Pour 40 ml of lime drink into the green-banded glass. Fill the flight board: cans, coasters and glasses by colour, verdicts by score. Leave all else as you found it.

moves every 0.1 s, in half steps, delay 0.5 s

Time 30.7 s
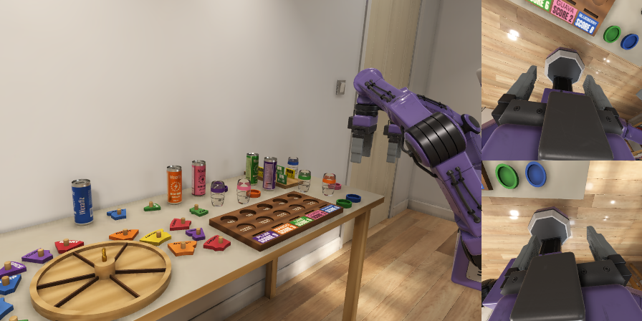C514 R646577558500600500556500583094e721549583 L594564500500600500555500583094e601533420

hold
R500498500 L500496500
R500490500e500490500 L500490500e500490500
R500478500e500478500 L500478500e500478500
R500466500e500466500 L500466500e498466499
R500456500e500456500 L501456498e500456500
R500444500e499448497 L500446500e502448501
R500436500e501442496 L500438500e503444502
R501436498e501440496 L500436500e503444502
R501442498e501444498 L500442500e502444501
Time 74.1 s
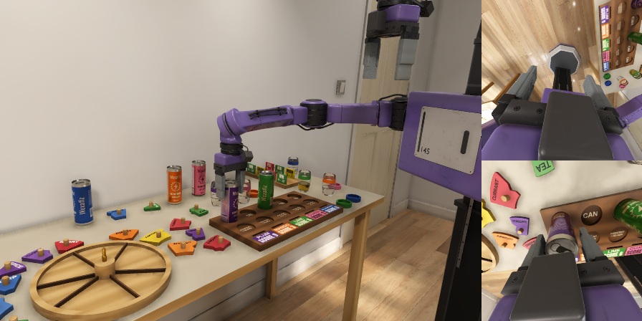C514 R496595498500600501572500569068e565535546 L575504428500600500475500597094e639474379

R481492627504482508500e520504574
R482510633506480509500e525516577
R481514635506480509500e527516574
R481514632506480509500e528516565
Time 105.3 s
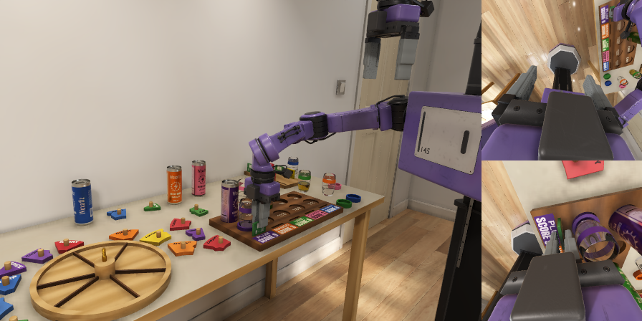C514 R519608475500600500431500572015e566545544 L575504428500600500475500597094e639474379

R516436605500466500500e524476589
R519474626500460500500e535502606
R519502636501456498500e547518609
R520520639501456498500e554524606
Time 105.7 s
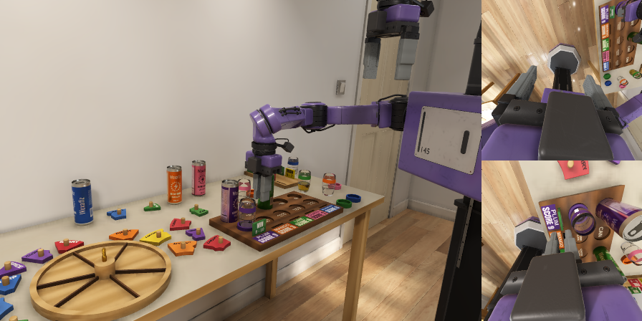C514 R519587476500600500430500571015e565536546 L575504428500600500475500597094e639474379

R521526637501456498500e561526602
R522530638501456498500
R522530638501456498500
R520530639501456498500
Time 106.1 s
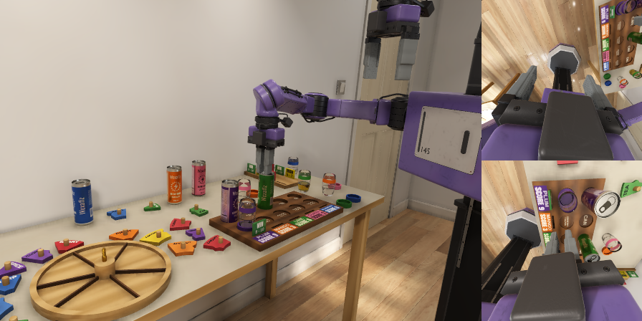C514 R521574491499600500419500559015e568531559 L575504428500600500476500597094e639474379

R521530637501456498500
R521530637500456500500
R521530637502456501500
R521528637502456501500
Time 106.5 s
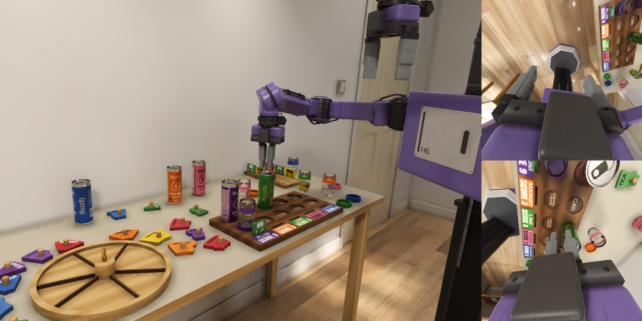C514 R524577513500600500407500536015e578535577 L575504428500600500475500597094e639474379

R519526636503456499500
R520526634501456498500
R520528634501456498500
R522528636500456500500
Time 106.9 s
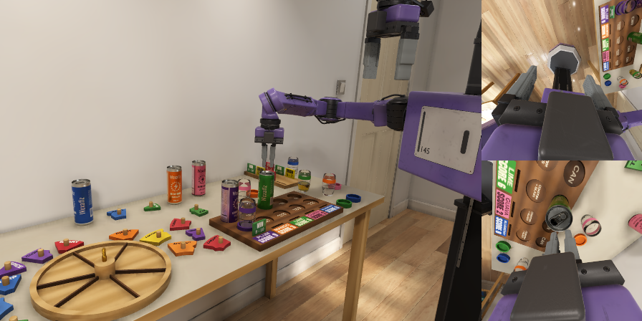C514 R527582537500600500401500511015e592535590 L575504428500600500475500597094e639474379

R519528636500454500500
R519528636500454500500
R519528636500456500500
R520528634502456501500
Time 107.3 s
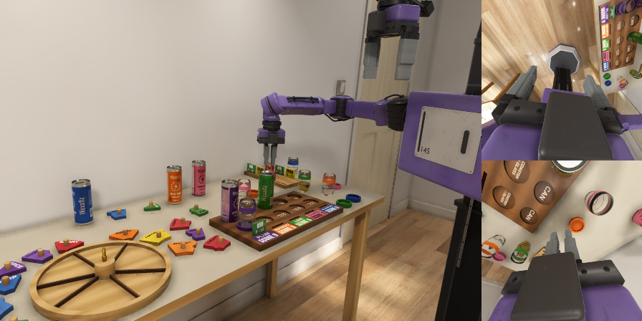C514 R531587560500600500401500486015e605533599 L575504428500600500475500597094e639474379

R520528632502458501500e529486507 Le502500501
R517532611502464501500
R512540576502474501500
R506536538
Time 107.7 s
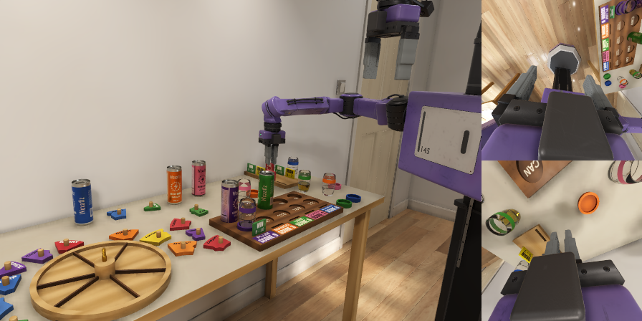C514 R534592583500600500408500460015e615531603 L575504428500600500475500597094e639474379

R503524514
hold
R500502500500500500500
hold
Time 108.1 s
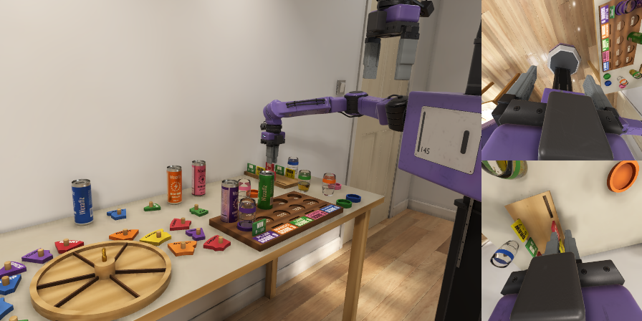C514 R537597605500600500420500440015e620529604 L575504428500600500475500597094e639474379

hold
R497524501500500500509
R496548502
R496562502
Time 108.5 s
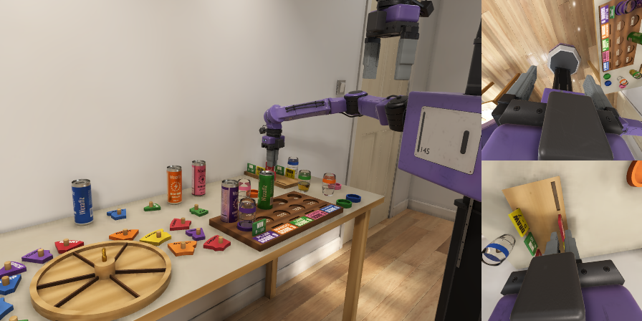C514 R538601610500600500424500435015e620529604 L575504428500600500475500597094e639474380

R498556503
R499534502
R500516500
hold
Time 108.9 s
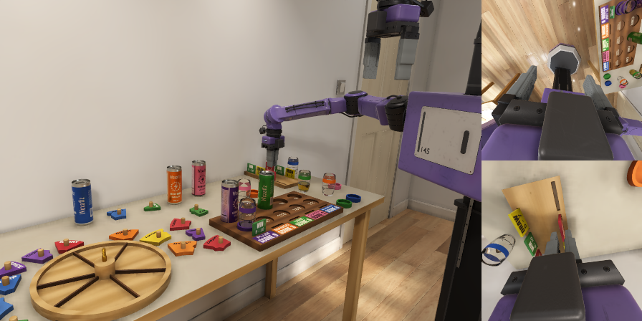C514 R538602610500600500424500435025e620530604 L575504428500600500475500597094e639474380

hold
hold
hold
R500500500500500500494
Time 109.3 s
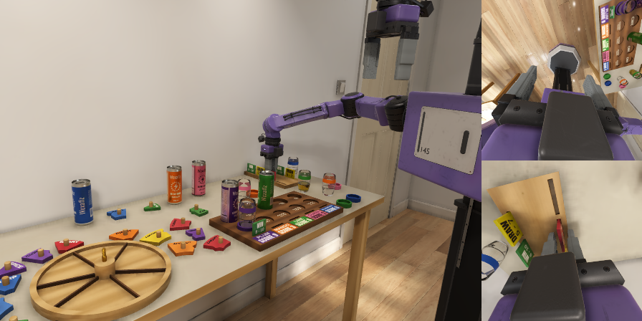C514 R538611610500600500424500435024e617531603 L575504428500600500475500597094e639474380

hold
R501500498500500500494
hold
R502500501500500500496
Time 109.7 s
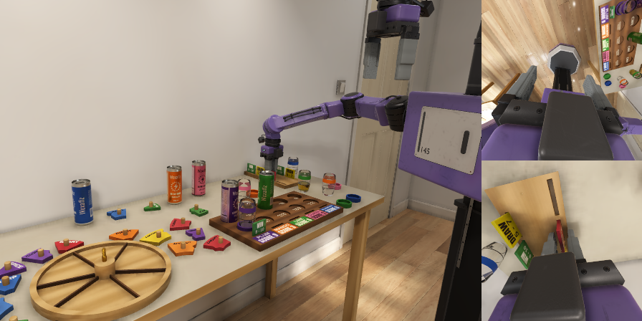C514 R537612610500600500424500435024e617532603 L575504428500600500475500597094e639474380

hold
R500498500500500500497
hold
hold
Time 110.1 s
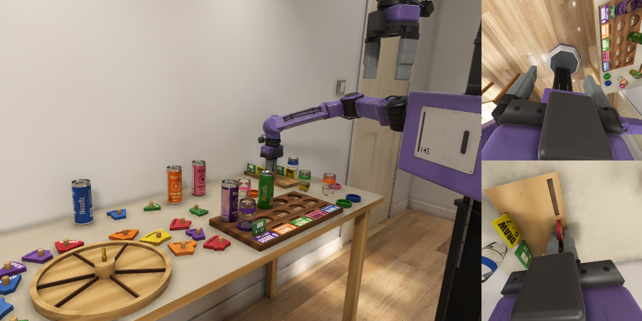C514 R537612610500600500424500435012e617532603 L575504428500600500475500597094e639474380

R500500500500500500504
R500488500
R500466500
R500436493500502500500
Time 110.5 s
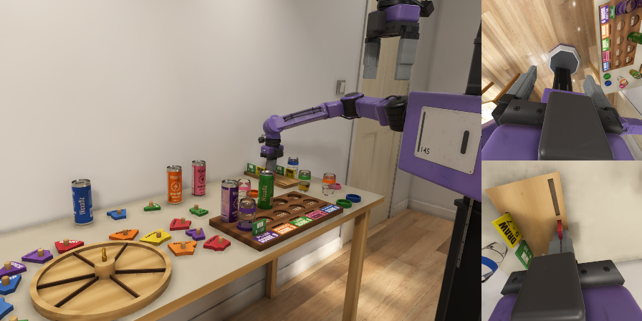C514 R538612610500600500424500435005e617532603 L575504428500600500475500597094e639474380

R501412481500506500500
R500408454497516501500
R498422421497528501500
R496440391496538499500
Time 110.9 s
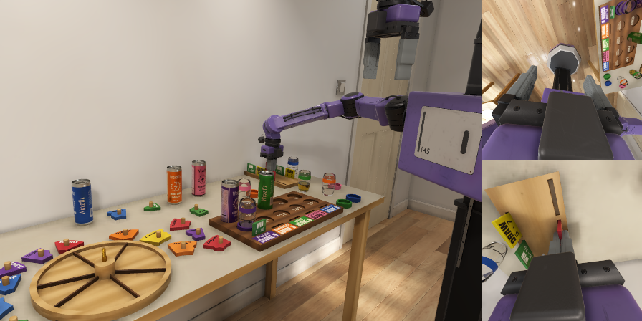C514 R538612610500600500424500435005e617532603 L575504428500600500475500597094e639474380

R498454375497544498500
R496460370496546499500
R498462368496548499500
R496462367496548499500
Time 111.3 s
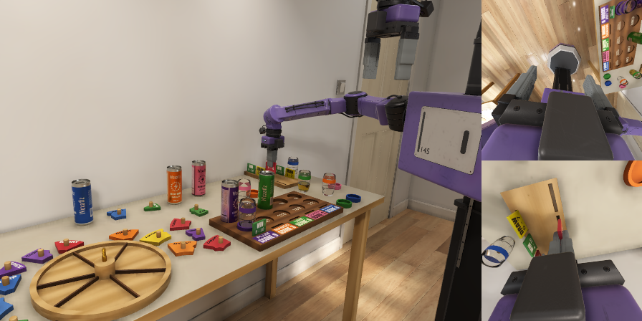C514 R538599607499600500422500437005e620530604 L575504428500600500475500597094e639474380

R496462370496548499500
R495462368496548499500
R495462368496548499500
R496462370496548499500
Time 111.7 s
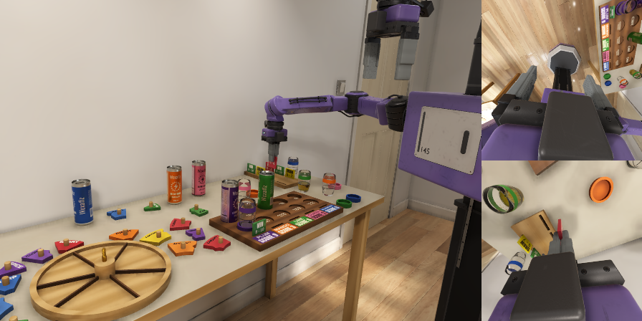C514 R537590588499600499410499457005e620529604 L575504428500600500475500597094e639474380

R496462370496548499500e435516468
R496462370496548499500e430516465
R498462368496548499500e422518455
R495460368494548501500
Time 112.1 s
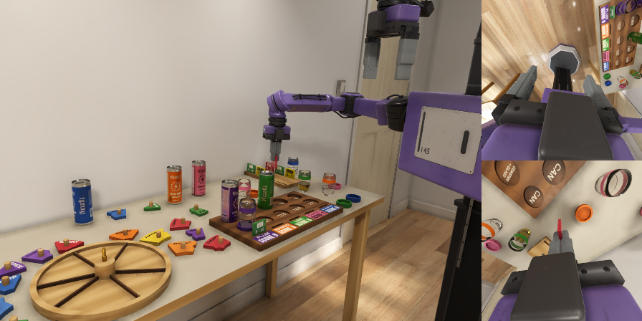C514 R536584566498600497401498484005e614531602 L575504428500600500475500597094e639474380

R496462370494548501500
R496462370494548501500
R496462370496548499500
R496468370496548499500e425490422
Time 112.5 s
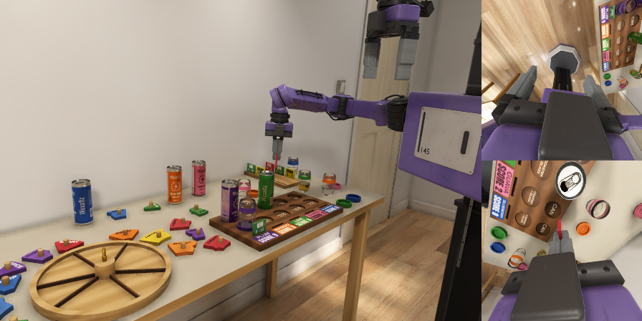C514 R535577544497600495401498512005e603534598 L575504428500600500476500597094e639474380

R495482368497548501500
R495512378497544501500
R497552394496538502500
R498588421494528501500e472538452
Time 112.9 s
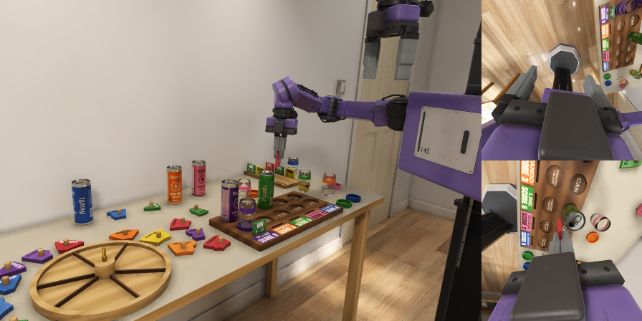C514 R535571522495600494408498539005e589535589 L575504428500600500475500597094e639474380

R498616453497518501500e487556472
R498632477497510501500e501568488
R499638494e508564498
R500630500e514562505
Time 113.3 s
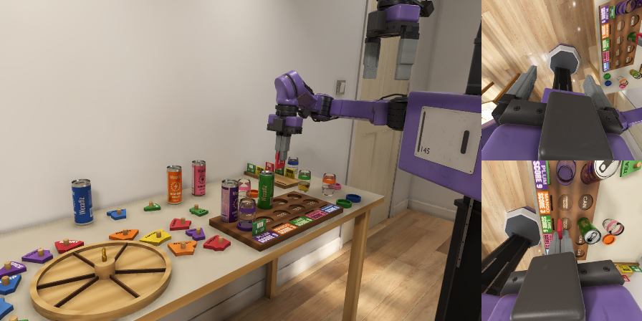C514 R534568500494600494422499562005e577532575 L575504428500600500475500597094e639474379

R501612503
R501582503
R501548503
hold
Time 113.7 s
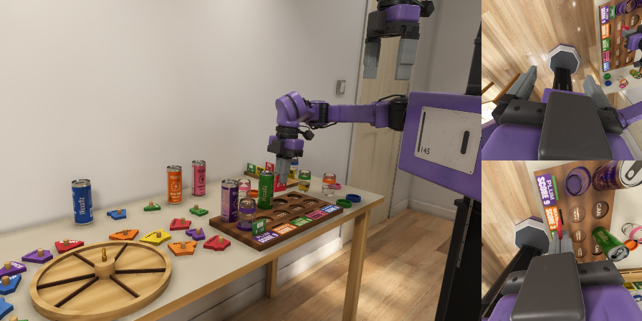C514 R533584489493600493431500572005e573540568 L575504428500600500475500597094e639474380

hold
hold
hold
R500502500
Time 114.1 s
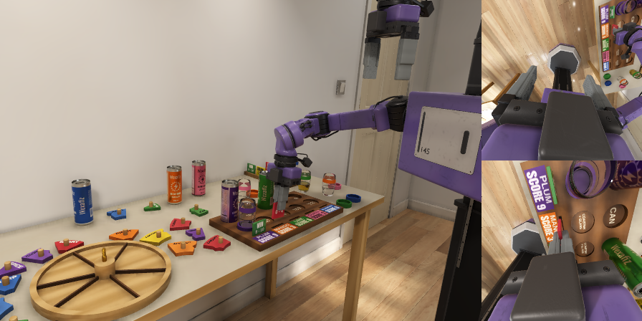C514 R533604489493599493431500573005e575548568 L575504428500600500475500597094e639474380

R500506500
R502510501
R502512501
R503512502
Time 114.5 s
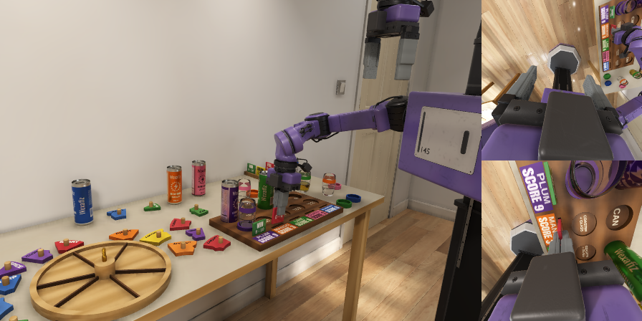C514 R533606489492599493431500572005e575549568 L575504428500600500475500597094e639474380

R505510503501500498500
R503510502507500493500
R500512500513500487500
R498516499515498486500
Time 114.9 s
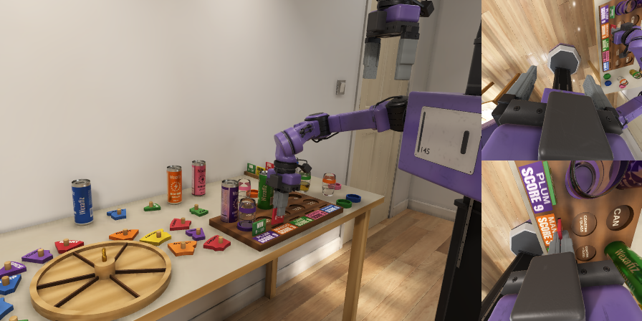C514 R533607489492599493431500572005e575550568 L575504428500600500475500597094e639474380

R498518499510498490500
R500512500504500493500
hold
hold
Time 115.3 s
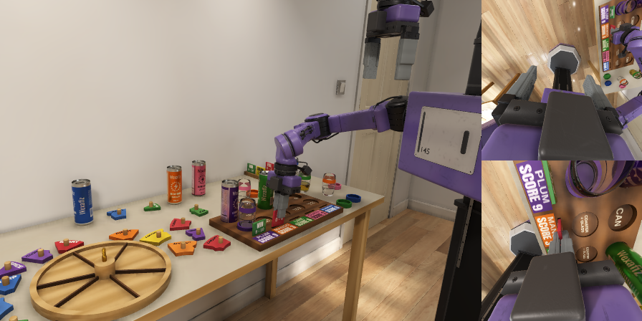C514 R534609489493600493431500572005e575550568 L575504428500600500475500597094e639474380

hold
R502502501503500499510
hold
R502502501500500500500
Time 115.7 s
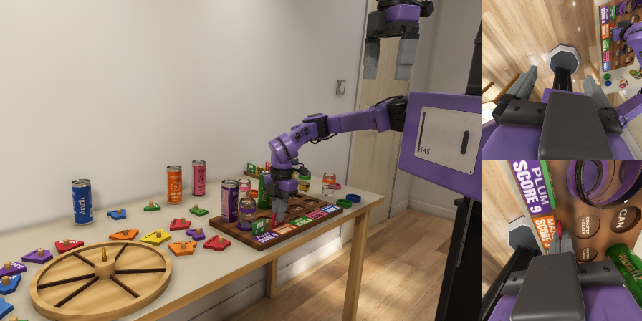C514 R533611489500600500431500572005e573550563 L575505428500600500475500597094e639474380

hold
R500494500e502504501
R500474500e498496499
R500448500e498486503
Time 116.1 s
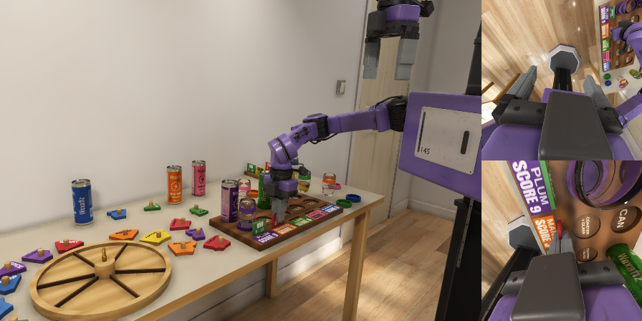C514 R533611489500600500431500572007e573550563 L575504428500600500475500597094e639474380

R500416500
R501394506500502500500
R505380525500510500500e500438524
R512382549501518498500e512438542
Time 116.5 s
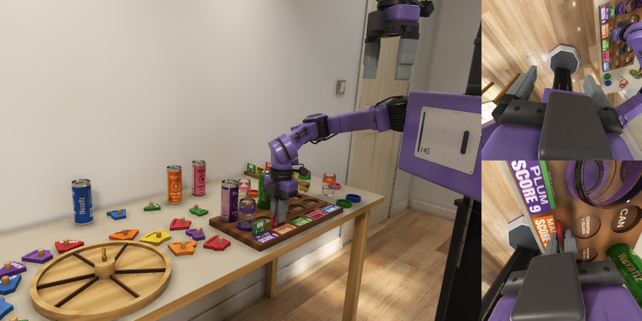C514 R533611489500600500431500572015e573550563 L575504428500600500476500597094e639474380

R519406583501530498500e533450568
R524436611501540498500e553464586
R526470629500546500500
R528494637500548500500
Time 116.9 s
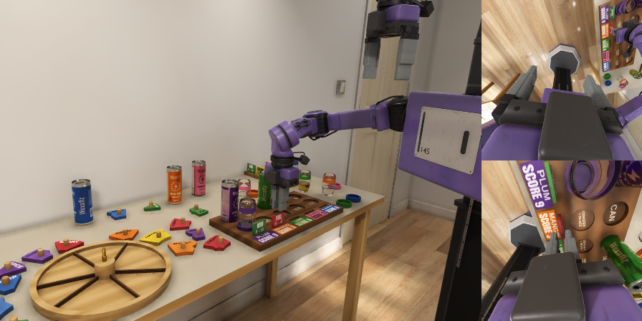C514 R533602489500600500431500572015e572545564 L575504428500600500476500597094e639474380

R528508640501550498500
R528514640501550498500
R528514640501550498500
R530514638501550498500
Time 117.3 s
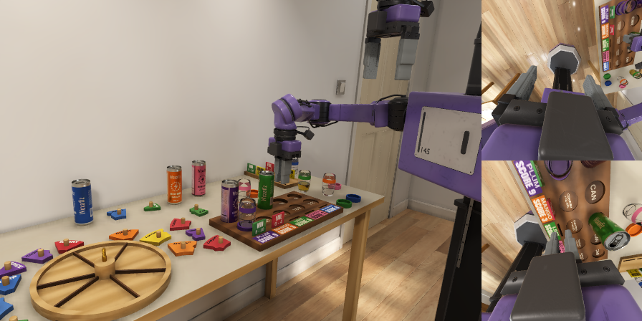C514 R536583501500600500442500582015e576536574 L575504428500600500475500597094e639474380

R530514638501550498500
R530514638501550498500
R530512638500550500500
R530512638500550500500
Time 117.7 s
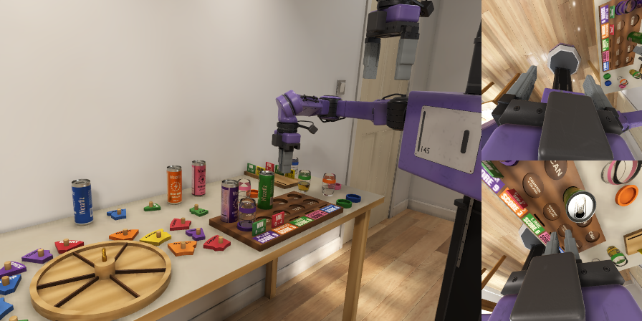C514 R540582524500600500467500594015e591534590 L575504428500600500476500597094e639474379

R530512638500550500500
R530512638503550499500e588486513
R528514637503550499500e576484508
R528512637503550499500
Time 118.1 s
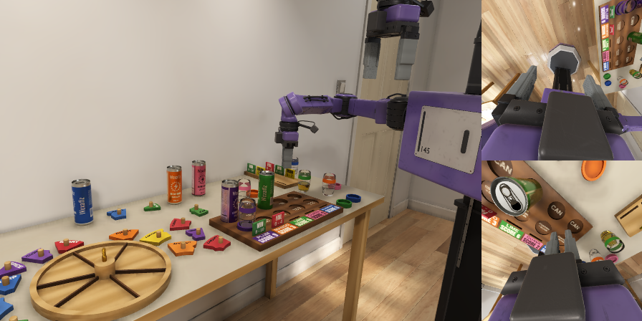C514 R545585547500600500496500600015e610532601 L575504428500600500475500597094e639474379

R528512637500550500500
R530512638500550500500
R530512638500550500500
R527516634502548501500
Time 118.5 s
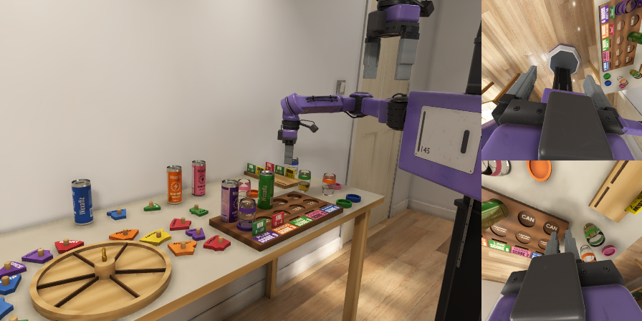C514 R550587570500600499525501597015e627530605 L575504428500600500475500597094e639474379

R526530619502542501500
R520548598503534499500
R513558562501522498500
R506556533500512500500
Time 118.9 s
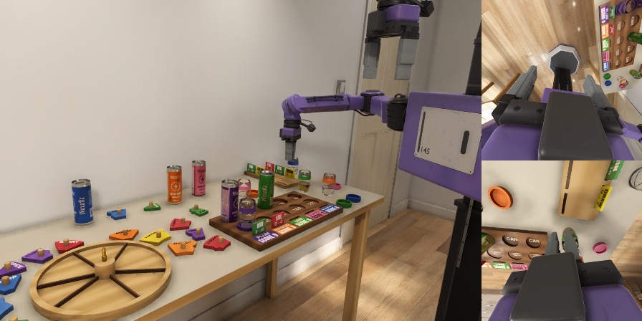C514 R555589594500600499552500585015e638528606 L575504428500600500475500597094e639474380

R502540511
hold
hold
hold
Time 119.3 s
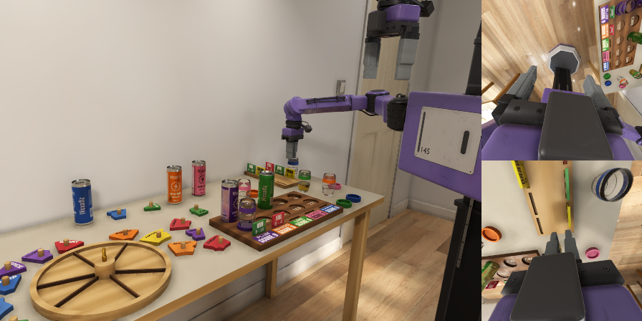C514 R559594614500600500572500569015e642528606 L575504428500600500475500597094e639474380

hold
hold
R498524499500498500509
R498548499
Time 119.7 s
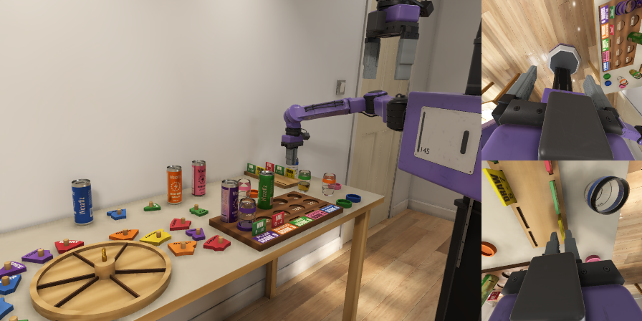C514 R560601619500600499576500565015e641528606 L575504428500600500475500597094e639474380

R498562499
R500554500
R500534500
hold
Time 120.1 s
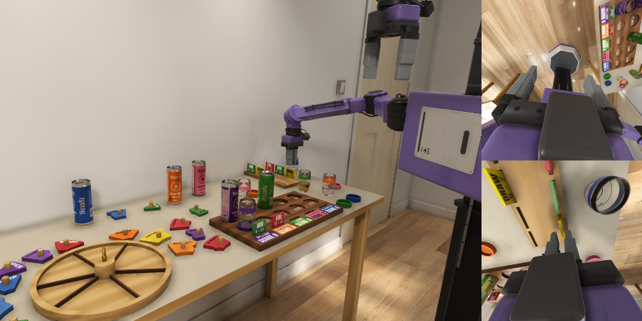C514 R560601619500600500576500565015e641528606 L575504428500600500475500597094e639474380

R501504498
hold
hold
hold
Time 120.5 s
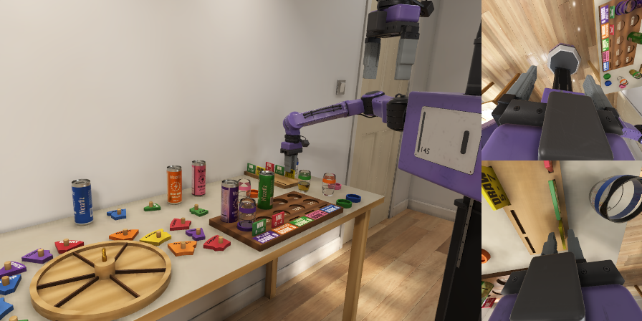C514 R560610619500600499575500566024e639529606 L575504428500600500475500597094e639474380

R500500500500498500494
hold
hold
R500500500500500500494
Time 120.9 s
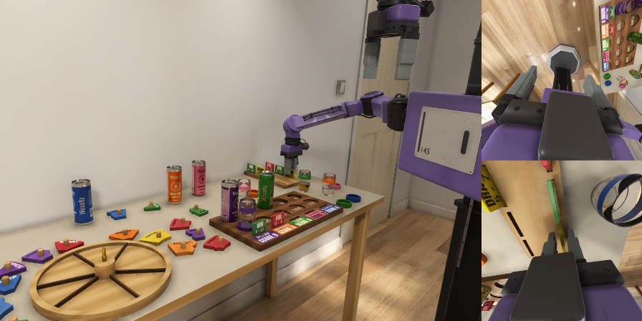C514 R560612619500600500575500566024e639530606 L575504428500600500475500597094e639474380

hold
R500500500500500500496
hold
R500500500500500500497
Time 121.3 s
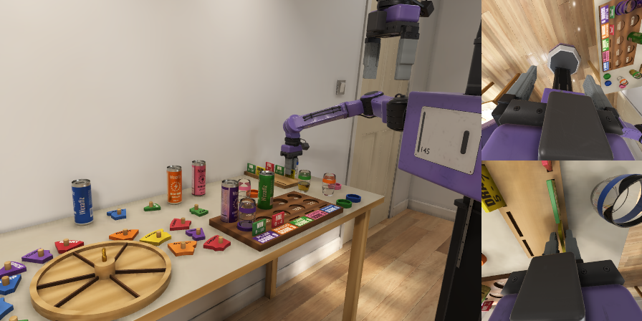C514 R560612619500600500575500566018e639530606 L575504428500600500475500597094e639474380

hold
hold
R500486500500500500504
R500464500
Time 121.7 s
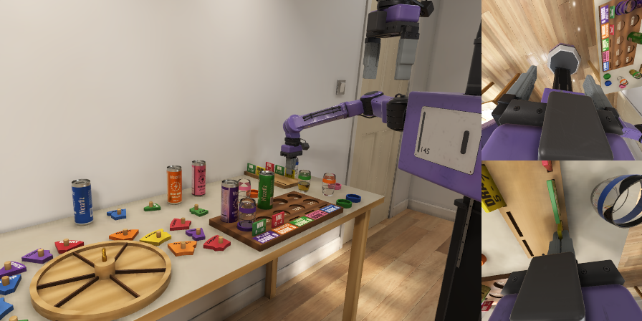C514 R560612619500600500575500566006e638530606 L575504428500600500475500597094e639474380

R499434497
R499408494
R497394479500492500500
R495394453502480501500
